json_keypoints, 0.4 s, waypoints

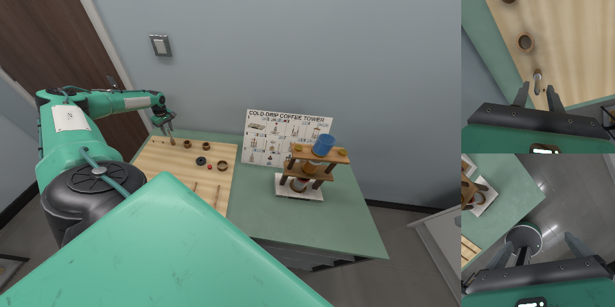R 487 -310 1149, 0 0 -100, 0 -100 0, 110. L 443 773 861, 0 -1 -100, -100 -1 0, 37. Base. Head 38 49. Camera 115 50 1476, 51 41 -76, 62 -78 0
{"right": {"points": [486.8, -310.5, 1268.6, 486.6, -245.5, 1148.6, 486.6, -375.5, 1148.6]}, "left": {"points": [442.5, 774.1, 981.1, 414.3, 773.3, 861.0, 471.6, 773.6, 861.2]}, "base": [0.0, 0.0, 0.000], "head": [0.668, 0.854]}

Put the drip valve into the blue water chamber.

{"right": {"points": [486.7, -310.7, 1268.6, 486.5, -245.6, 1148.6, 486.5, -375.6, 1148.5]}, "left": {"points": [442.5, 773.8, 981.3, 429.4, 773.5, 861.2, 456.6, 773.6, 861.3]}, "base": [0.1, -0.7, -0.001]}
